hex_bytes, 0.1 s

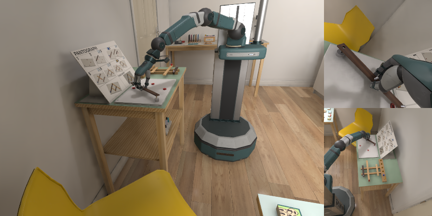R -123 322 889, -8 100 1, -78 -5 -62, 15, tips 15 31 125, 21 62 126, 4 61 125. Base. Camera 1174, -3 46 89, 100 7 0

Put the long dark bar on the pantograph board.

7FD7FF811800800800FDD800800800800800800800800800800800800
